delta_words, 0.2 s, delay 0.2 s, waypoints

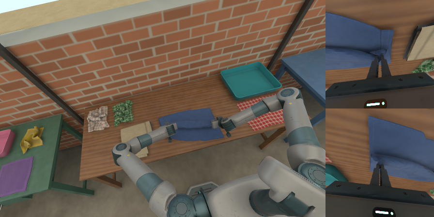R 282 1112 596, -13 82 56, -97 0 -23, 4. L -93 1137 590, -13 82 55, -97 0 -22, 10. Base. Camera 1198, -9 83 56, 99 11 0

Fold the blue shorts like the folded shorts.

R right 10 down 30 near 45 open 2 L right 5 down 14 near 23 close 4 B500500500
